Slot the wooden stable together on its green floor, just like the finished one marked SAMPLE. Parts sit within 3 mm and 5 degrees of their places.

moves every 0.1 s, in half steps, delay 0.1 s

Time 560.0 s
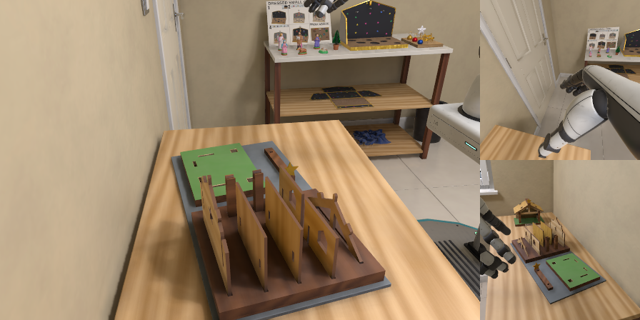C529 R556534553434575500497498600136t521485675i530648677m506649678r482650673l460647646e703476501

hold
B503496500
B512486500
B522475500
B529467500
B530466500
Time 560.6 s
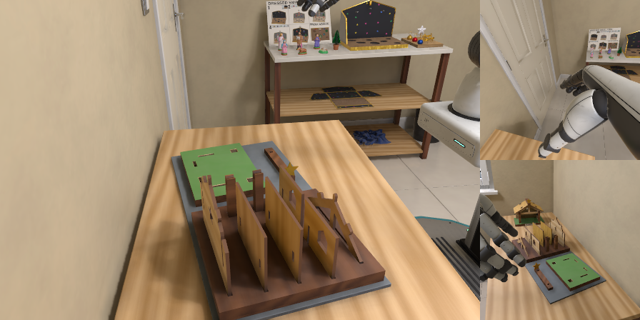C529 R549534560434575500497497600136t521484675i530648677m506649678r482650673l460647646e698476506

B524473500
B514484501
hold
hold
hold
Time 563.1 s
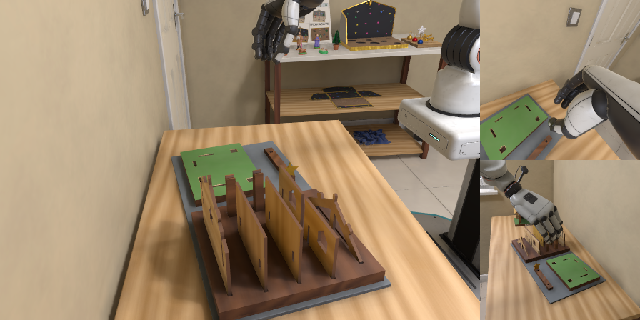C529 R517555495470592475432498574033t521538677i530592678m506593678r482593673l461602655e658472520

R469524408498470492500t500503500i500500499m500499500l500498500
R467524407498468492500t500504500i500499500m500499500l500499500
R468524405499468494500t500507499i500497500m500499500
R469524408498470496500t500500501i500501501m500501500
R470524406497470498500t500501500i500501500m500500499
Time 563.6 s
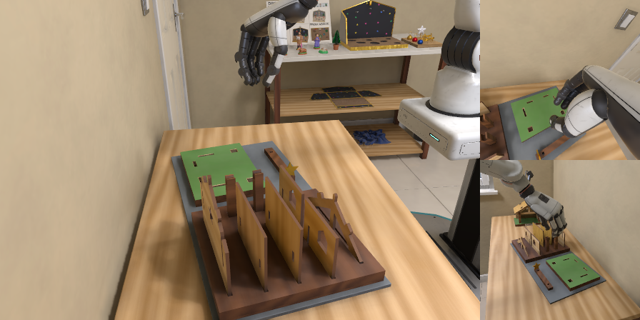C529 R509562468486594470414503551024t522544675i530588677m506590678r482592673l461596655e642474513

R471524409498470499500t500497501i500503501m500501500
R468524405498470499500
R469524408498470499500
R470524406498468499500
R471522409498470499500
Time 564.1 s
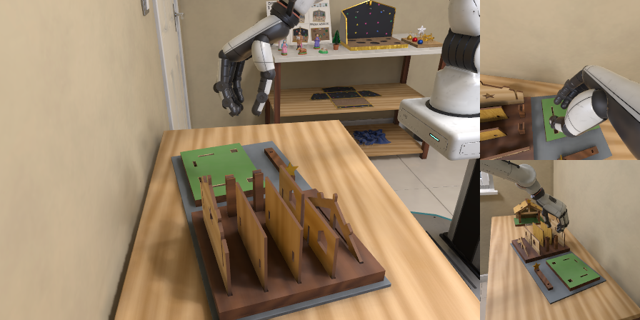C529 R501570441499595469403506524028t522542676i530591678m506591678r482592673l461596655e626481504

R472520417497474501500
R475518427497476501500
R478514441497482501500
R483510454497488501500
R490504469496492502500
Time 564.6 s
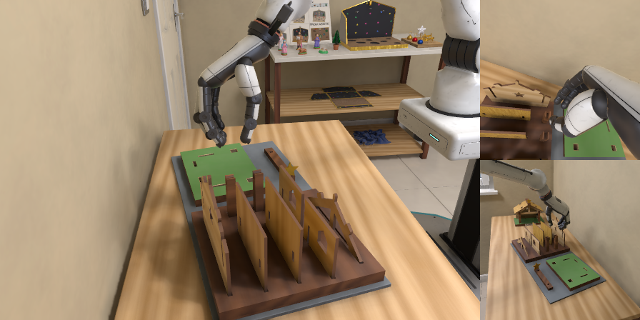C529 R494576420508595471400509502028t522542676i530591678m506591678r482592673l461596655e611492494

R493502483498496503500
R496500495
hold
hold
hold
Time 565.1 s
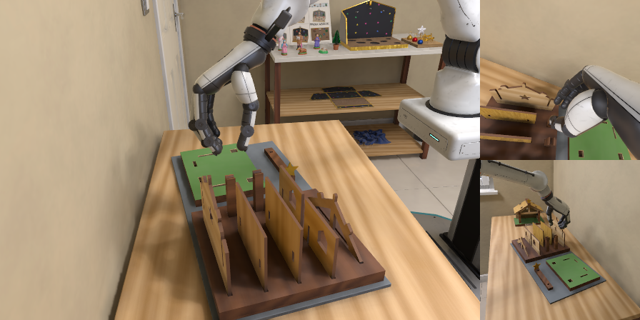C529 R493577416507595470400508499028t522542676i530591678m506591678r482592673l461596655e609495491

R501496503
R501494503
R501486503e498490499
R503480502e498482499
R503482502e498486499
hold
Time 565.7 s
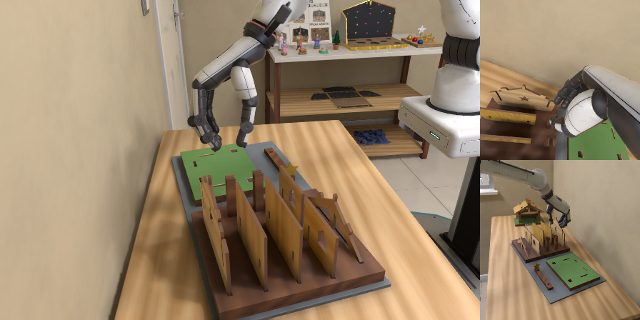C529 R493574416507595470400507499028t522541676i530591678m506591678r482592673l461596655e609492491

hold
R501498503
hold
hold
R502502504
R504508505
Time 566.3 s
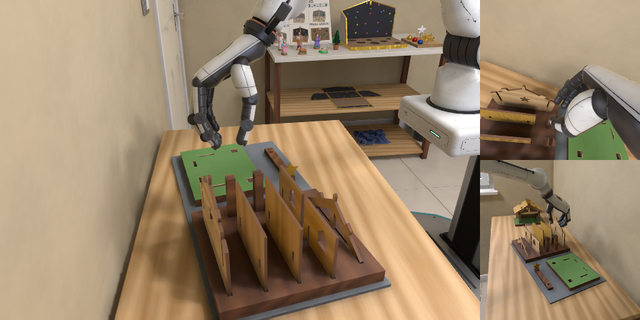C529 R493574416507595470400507499028t522542676i530591678m506591678r482592673l461596655e609492491

R503522507
R502536511498500499500
R503548514
R504554512
R504556508
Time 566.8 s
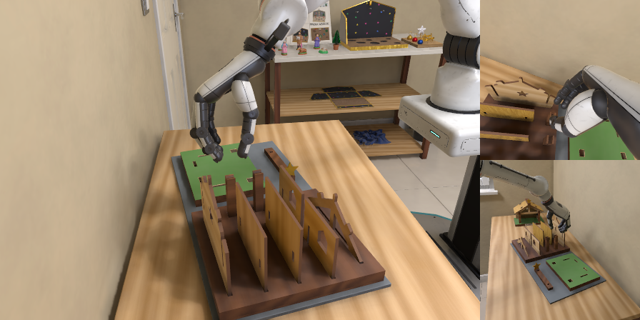C529 R493584418508595470400508499028t522541676i530591678m506591678r482592673l461596655e608493492

R502550504
R502540504
R503532502i500498500r500499500l500499500
R503524502500502500500t500505500i500494500m500496500r500495500l500495500
R502514501r500495500l500495500
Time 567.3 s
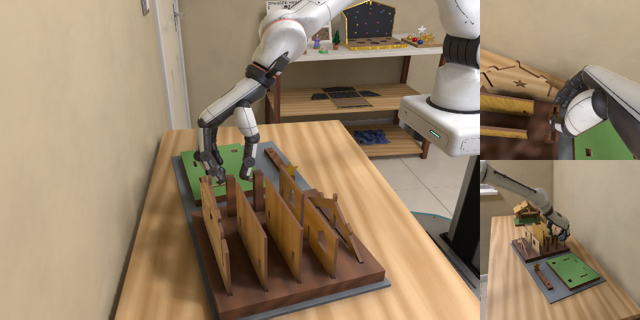C529 R493597419508595470400508499026t522542677i530589678m506591678r482591673l461594655e605496490

R502504501i500494500m500495500r500495500l500495500
Rt500504500i500494500m500495500r500495500l500495500
Rt500504500i500494499m500495500r500495500l500495500
Rt500501500i500498499m500495500r500495500l500495500
Rt500499500m500495500r500495500l500495500
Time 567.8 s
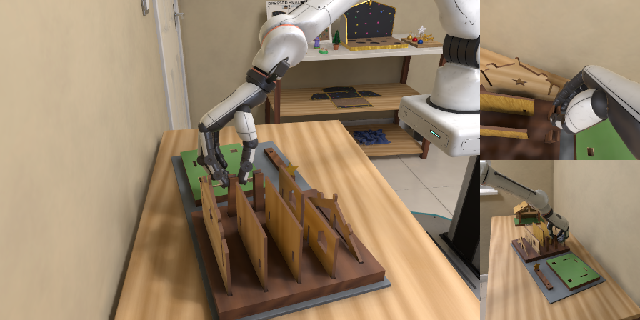C529 R493598419508595470400508500014t521547677i530582679m506583678r482583673l460586655e605497490

Rm500495500r500495500l500495500
Rm500495500r500495500l501494500
Ri500500501m500495500r500495500l501495500
R501494503t500503499i500499500m500501500r500498500l500498500
R501488503t500507498i500498499m500501499
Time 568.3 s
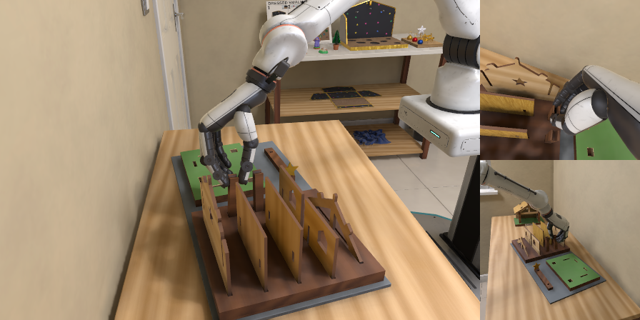C529 R493598419508595470400508500011t521546677i530583679m506575678r482575673l461578655e605497490

R501476503t501510498i500495498m500500499
R502464501t501510498i500494498
R502464501l500499500
R503474502t501508498i499492498m500498500r500499500
R501484503
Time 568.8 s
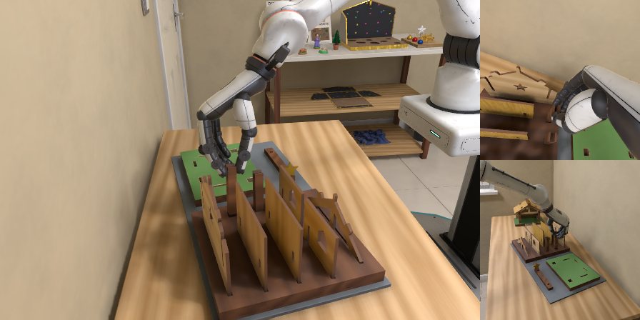C529 R493591419508595470400508500008t521550676i530583678m506576677r482575673l460578655e606495491

R501492503i499491497r500498500l500499500
hold
hold
hold
hold
R503496502
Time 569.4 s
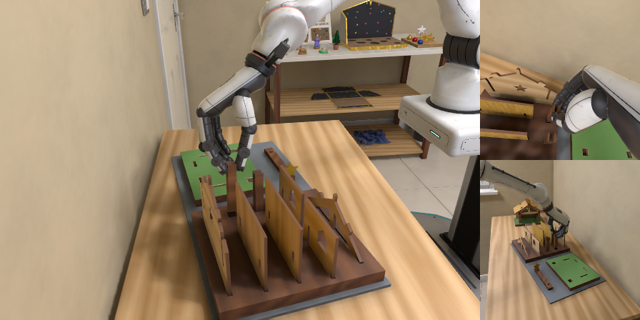C529 R493590419508595470400508500007t521550676i530583678m506574677r482573673l460577655e606494491

R503494502
R503494502
hold
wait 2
R501492506500502500500t502508498i499493498
R502484511500506500500t502507498
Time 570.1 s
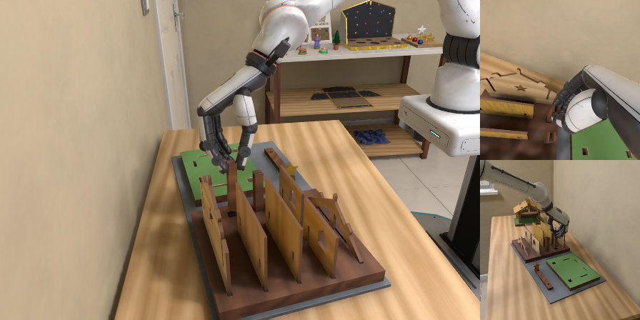C529 R493589419508595470400508500007t521550676i530583678m506574677r482573673l460577655e607494491

R504482519500512500500
R502486528500520500500t502506499
R502488540500526500500
R505490549501532498500
R505496557501536498500
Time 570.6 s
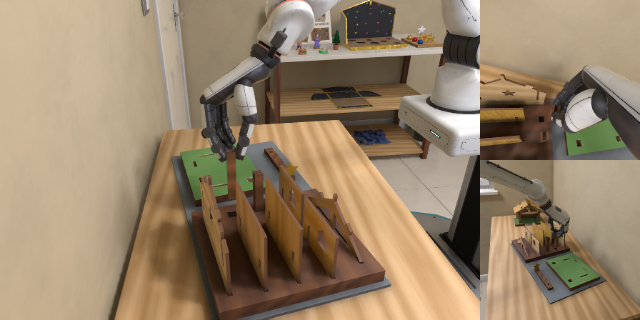C529 R493586426503595468402509518007t521550677i529583679m506574677r482573673l460576655e610491493

R505498559503536499500i500492498
R504500564504536498500
R503500566504538498500
R503502566504538498500
R502502567503536499500
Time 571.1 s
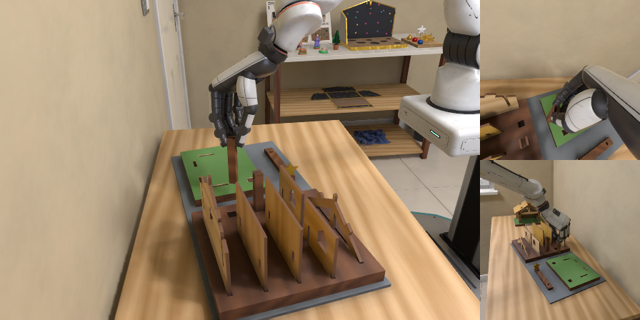C529 R494586445492595470416510553007t521550677i530583679m506574677r482573673l460576655e614487496

R503502570503536499500
R504502571503538499500
R504502571503538499500
R504504568503536499500
R503502566503536499500
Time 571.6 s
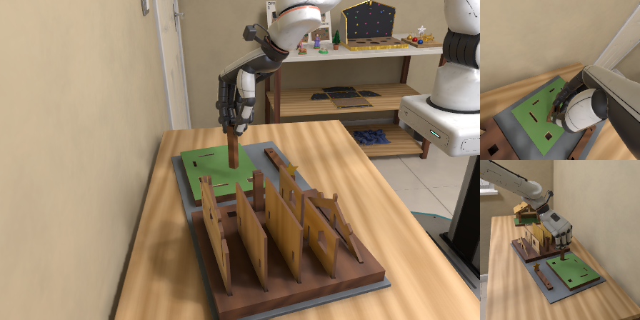C529 R494587462483595474437510577007t521550677i530583679m506574677r482573673l460576655e615486498

R503502566503538499500
R503502566503538499500
R503502563503536499500
R502504560502536501500
R502504557502536501500
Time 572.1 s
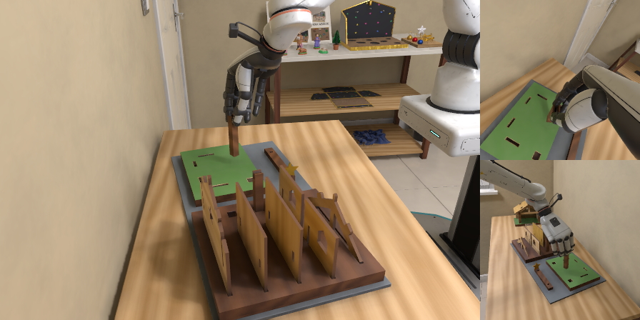C529 R494588479475595482467509594007t521550677i530583679m506574677r482573673l460576655e613486500

R502506550502536501500
R502506543502532501500
R502508536501526498500
R502510526501520498500
R501508516500512500500
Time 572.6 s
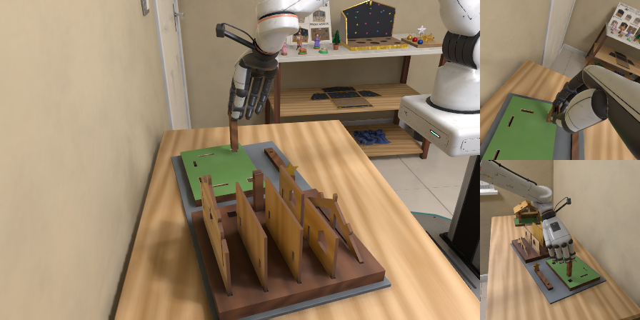C529 R494590491471595490495509600007t521550677i530583679m506574677r482573673l460576655e609489500

R503508509500506500500
R501504506
hold
R502498501
hold
hold
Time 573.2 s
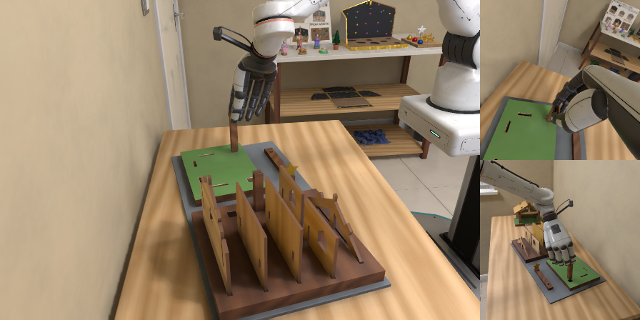C529 R494592493470595492500509600007t521550677i530583679m506574677r482573673l460576655e607491500

R501498506
R500500507
R500502510497500501500
R500504510
R499502512
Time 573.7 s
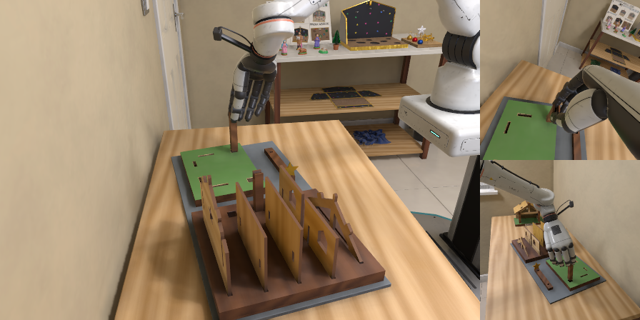C529 R494593494470595491499510600007t521550677i530583679m506574677r482573673l460576655e607491500

R500504510497500501500
R501506506
R502506504
R502508501
R502508501
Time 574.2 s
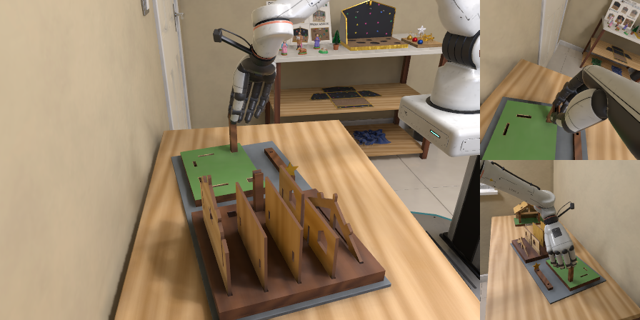C529 R493595495470595490499511599007t521550677i530583679m506574677r482573673l460576655e607490501

R502508501
R502508501
R502508501
R502506501
R502504501
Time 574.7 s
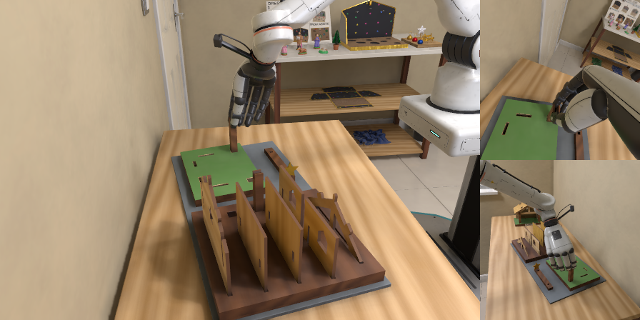C529 R493597495470595490499511599007t521550677i530582679m506574677r482573673l460576655e606491501

R502498501
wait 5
R503498502t502505499i500495498
Rt501502499i500498499
R503498502501500503500t500499500i500501500m500501500r500501500l500501500
Rt500499500i500501500m500502500r500502500l500502500
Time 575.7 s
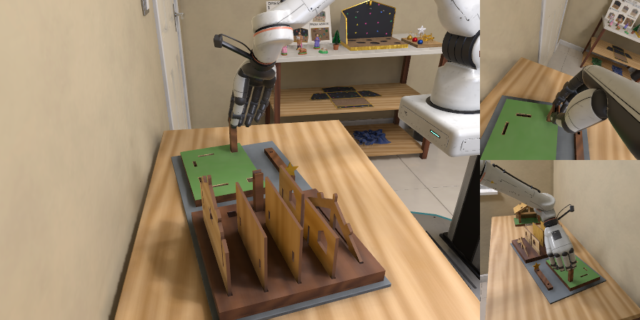C529 R493597495470595490499511599008t522549677i530583679m506574677r482573673l460576655e606491501

Rt500498500i500502500m500503500r500503500l500503500
Rt500498500i500502500m500503500r500503500l500503500
Rt500495500i500505500m500507500r500507500l500507500
Rt500494500i500506500m500513501r500510499l498514500
Rt500497500i500504499r500511499l500509500
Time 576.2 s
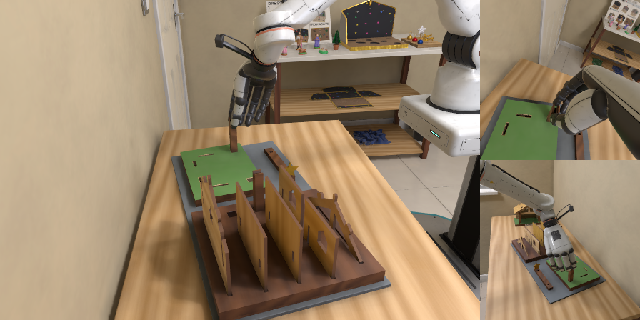C529 R493597495469595490499510599015t521546677i530586679m506579677r482578673l460581655e606491501

Rr500509500l501508500
R502496501
R502488501
R502476501t500499500i500501500m500502500r500502500l500502500
R506464499500492500500r500502500
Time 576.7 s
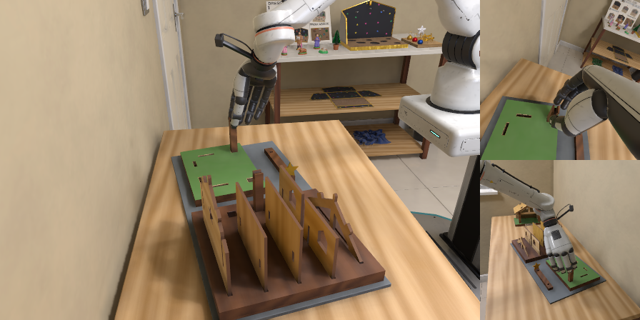C529 R493596495469595490499510599026t521543677i530590678m506590678r482590672l461594655e606491501

R509458494500482500500
R514464487500474500500
R516474477498468499500
R516486467499464497500
R514490459500464500500
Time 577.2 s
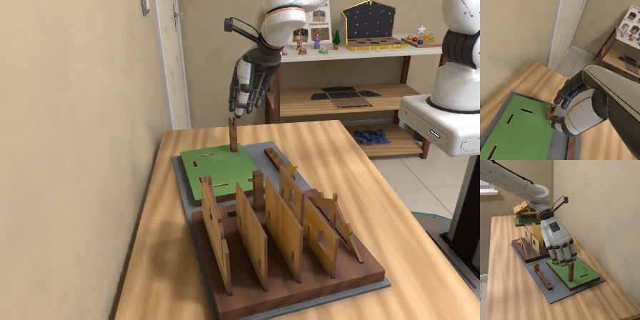C529 R496588492472595484481511598028t521542677i530591678m506592678r482592672l461595655e614485503

R513492453500464500500
R515494447498462499500
R514494441498464499500
R512496438499464502500
R511496435499464502500
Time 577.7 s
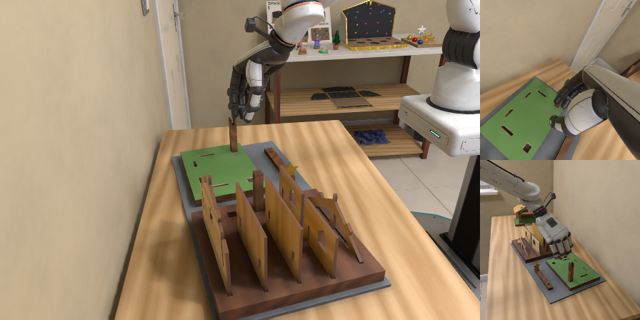C529 R500586477480595476448510585028t521542677i530591678m506592678r482592672l461595655e620481504

R512498430497462501500
R510498429497462501500
R509498431499464502500
R508498428499464502500
R509498431499464502500
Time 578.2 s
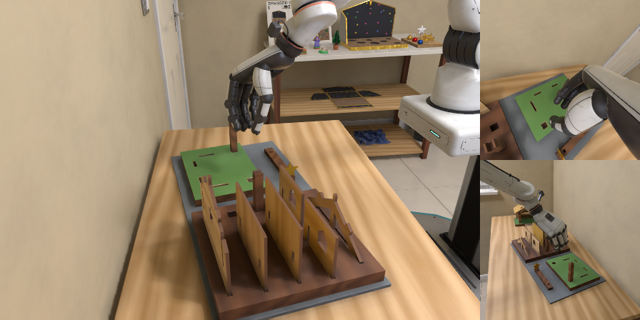C529 R502586457489595471422510561028t521542677i530591678m506592678r482592672l461595655e622481502

R509496431497464501500
R508496432497464501500
R507498434498464503500
R507498437498464503500
R508498442499466502500
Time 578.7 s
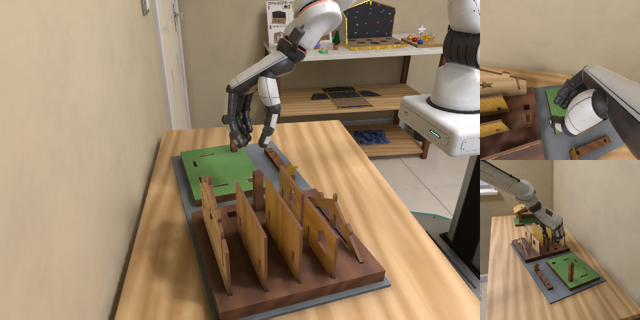C529 R505586437499595469405508530028t521542677i530591678m506592678r482592672l461595655e621482498

R506498449497468501500
R507504461497474501500
R505504472497480501500
R504506483497486501500
R503508492497492501500
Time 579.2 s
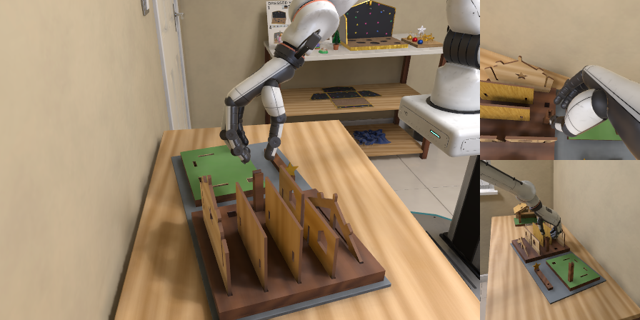C529 R507587424506595470400508503028t521542677i530591678m506592678r482592672l461595655e618485495

R501504498
R502500501
hold
hold
R501502503
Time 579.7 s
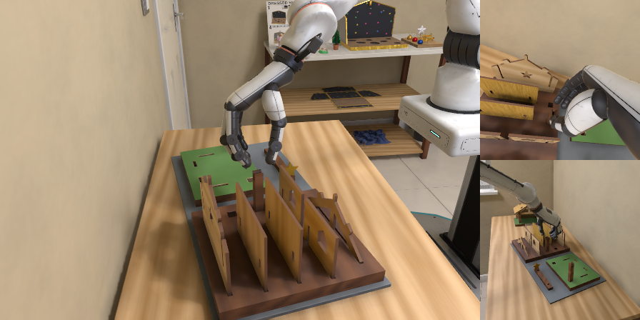C529 R507589423507595470400507499028t521542677i530591678m506592678r482592672l461595655e617485495

R501510503
R501522503
R501530503499500502500
R501530503
R502524504t500504500i500498500m500497500r500498500l500497500
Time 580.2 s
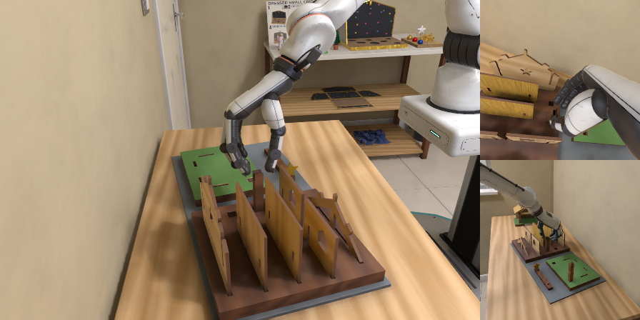C529 R506594423507595469400507499028t521542677i530591678m506592678r482592672l461595655e615487494

R502514504t500506500i500496500m500495500r500495500l500495500
R502506501t500506500i500496500m500495500l500495500
R502502501t500505500i500495500m500495500r500495500l500494500
Rt500505500i500495500m500495500r500495500l500494500
Rt500505500i500495500m500495500r500495500l500494500
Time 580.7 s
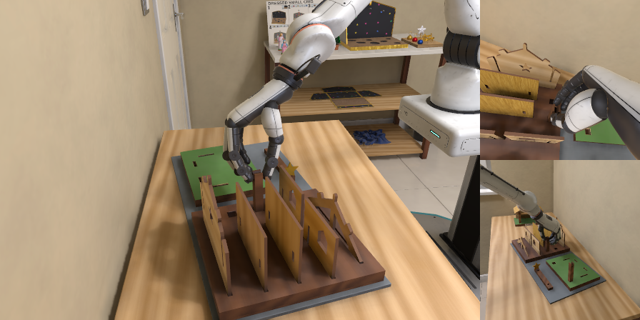C529 R507598423507595469400507499015t521549677i530586678m506585678r482586672l460588655e614488494

Rt500500499i499500500m500495500r500495500l500494500
Rm500495500r500495500l501494500
Rm500495500r500495500l501494500
Rm500495500r500495500
Rt500501500i500498500m500500499r500497500l500500499
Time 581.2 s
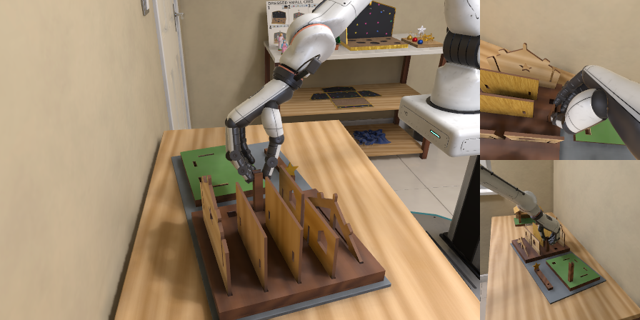C529 R507598423507595469400507499011t521549676i529585678m506577678r482578673l461578655e614488494

R501492503t501505499i500496499m500501499l500502500
R501484503t501509498i500495498m500500499
R502470501i500495498
R502462501t501508498i500494499m500498500l500499500
R502466501i500493498
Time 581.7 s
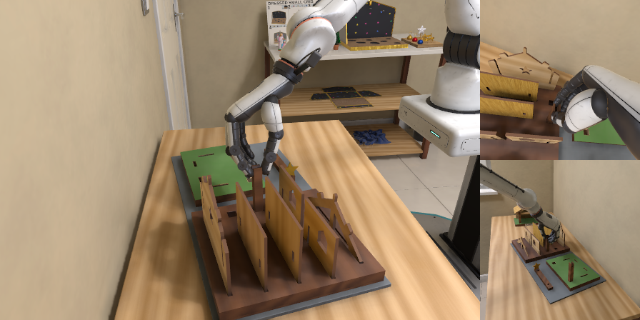C529 R506594423507595469400507500007t521552676i530585678m506576677r482576673l461579655e615487494

R502478504m500499500r500499500
R502488501t501507498i499492497l500499500
Rt501508498i499492498m500499500
hold
hold
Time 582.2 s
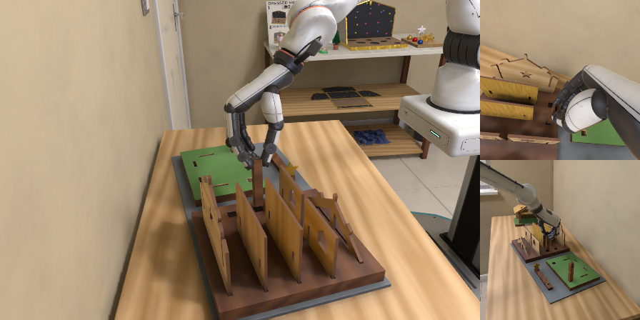C529 R507590423507595469400507499006t521552676i530585678m506574677r482575673l461578655e616486495

R501490503500502500500
R501482503500504500500t502506498i500493498
R503480502500512500500
R504484505501520498500
R503490509501528498500t502506499
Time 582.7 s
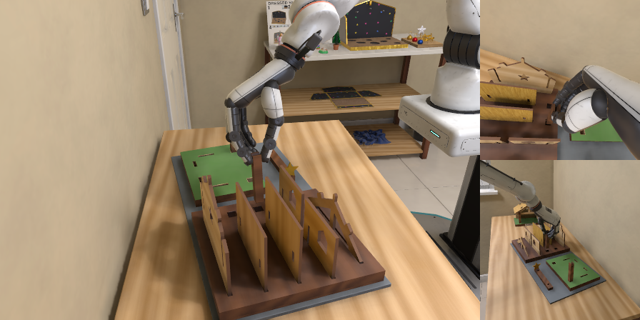C529 R507587423505595469400507506006t521552676i530585679m506574677r482575673l461578655e618485495

R503494514501534498500
R504498519501536498500
R503500524501536498500
R502502528503536499500
R501502530503536499500
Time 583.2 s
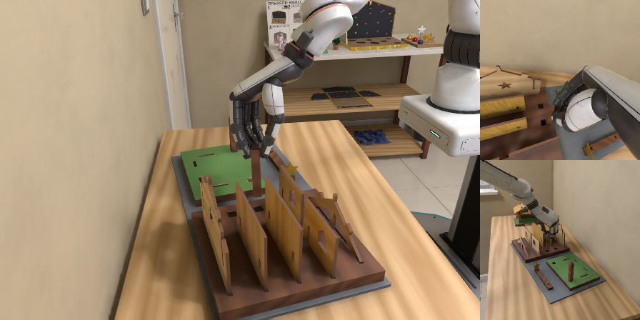C529 R506586427496595468408509538006t521552676i530584679m506574677r482575673l461578655e620484493

R501504530504536498500
R502504533502536497500
R501504534503536499500
R501504537503536499500
R502504536503536499500
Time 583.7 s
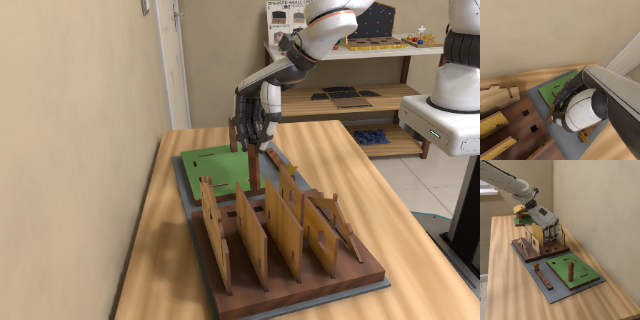C529 R506587436487595473426509567006t521552676i530584679m506574677r482575673l461578655e619485491

R501504534503536499500
R500504532502536501500
R501504530502536501500
R502502528502536501500
R502502526502536501500
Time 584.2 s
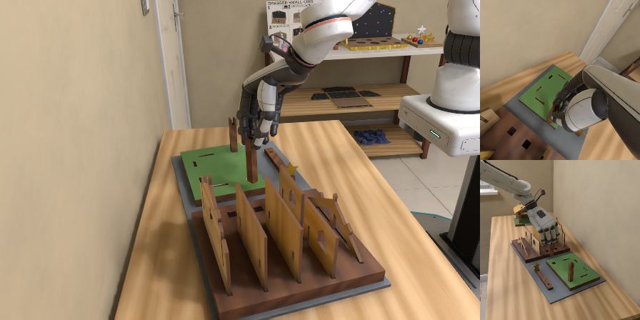C529 R505589446477595480457509590006t521552676i530584679m506574677r482575673l461578655e616489488

R501502523502536501500
R502502518502536501500
R501504516502534501500
R500506510500530500500
R501508506500526500500
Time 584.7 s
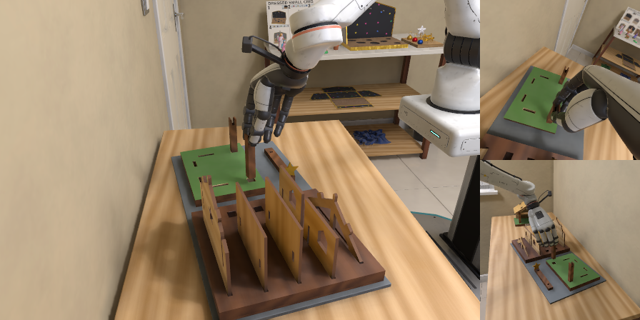C529 R505589450471595488486508599006t521552676i530584679m506574677r482575673l461578655e612493485

R502508504500520500500
R502510504500512500500
R501508503500506500500
hold
R502498501
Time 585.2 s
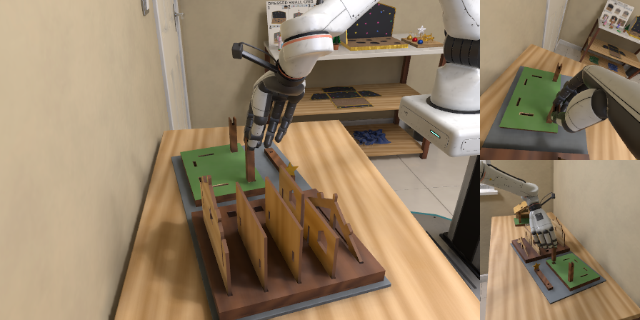C529 R505592451470595492499508600006t521552676i530584679m506574677r482575673l461578655e608498482

R503498502
hold
hold
R501498506
R502500511
R503500514500502500500
